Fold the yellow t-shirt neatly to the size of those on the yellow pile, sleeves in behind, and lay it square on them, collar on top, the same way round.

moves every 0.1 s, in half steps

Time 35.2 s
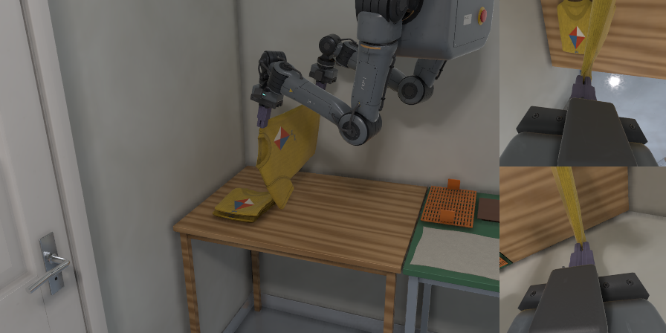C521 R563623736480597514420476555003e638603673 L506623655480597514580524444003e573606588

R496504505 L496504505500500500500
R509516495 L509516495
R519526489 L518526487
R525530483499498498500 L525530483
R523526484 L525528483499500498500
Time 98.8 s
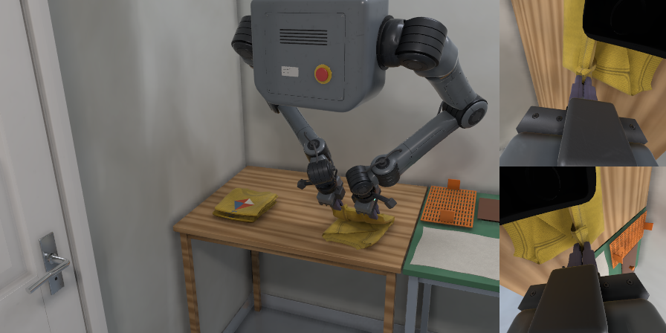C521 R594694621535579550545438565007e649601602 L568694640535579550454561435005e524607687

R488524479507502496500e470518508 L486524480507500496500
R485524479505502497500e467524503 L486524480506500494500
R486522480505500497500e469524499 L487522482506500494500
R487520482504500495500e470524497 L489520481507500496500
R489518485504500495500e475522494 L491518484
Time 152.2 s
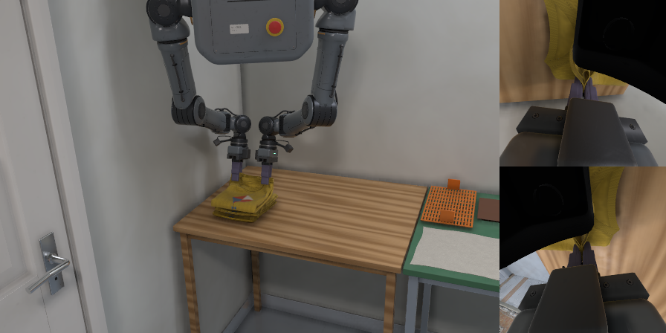C521 R508691692487595471538532587007e551607636 L480691704488595471462468413008e447606652

R504514507 L502512508
R501508506498500501500 L501506506498500501500
R501504502 L501504502
L502502499
hold
hold
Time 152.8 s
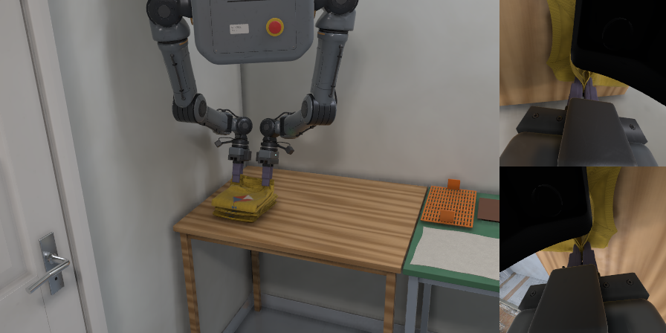C521 R509693693487594469538534586007e551607639 L481693705486594470462467414008e448605656

hold
hold
R503504501 L501504502
R503508505 L502508503
R505510509498500501500 L505510509498500501500
R503512510 L504514511
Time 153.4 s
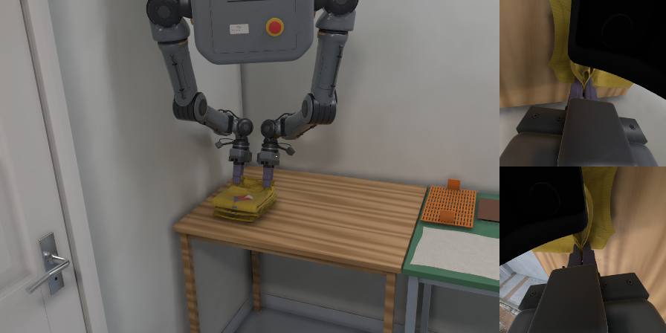C521 R509695694486594469538534586007e552607640 L481695706486594469462466414008e448604658

R503516510498500501500 L506514510497500499500
R505516509498500501500 L505516509
R506514510498500501500 L505516509498500501500
R505514509498500501500 L505514509
R504514507498500501500 L505514509498500501500
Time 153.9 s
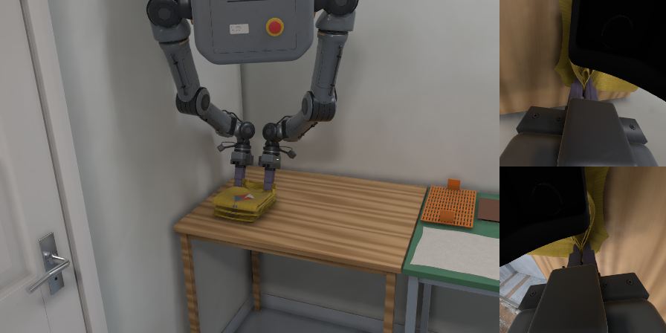C521 R511699696485593467537536585008e552606646 L482699709485593467462464415008e450601665

R504516507 L504514507
R504516507 L504514507500500500500
R505514504500500500500 L503516505
R504512502500500500500 L503516505502498499500
R504514502 L502516503
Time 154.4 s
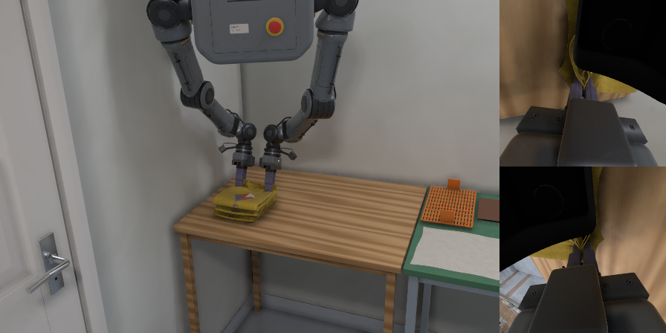C521 R511701698485593465537538585009e552605650 L483701710485592464463461416009e454597672

hold
hold
hold
hold
hold
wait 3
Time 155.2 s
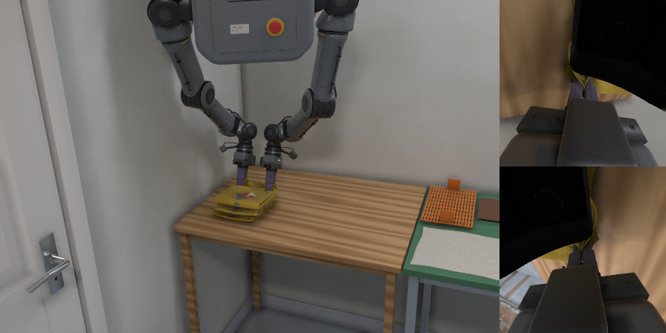C521 R512701700485593467537537585008e553605651 L484701712486593466463463415008e454597672

R495512480 L491512484
R495508480 L491510484
R496504481 L488506484
R495500484 L489500485
R496496486 L490498487
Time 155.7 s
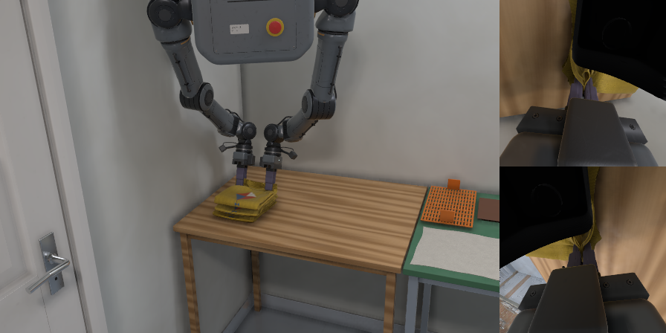C521 R512701699485593466537537585008e552606649 L484700711486593466463463415008e453599670

R497494490 L492498491
L495498491
R498500492 L496498493
R498500492 L496500493
R498500492 L495502491
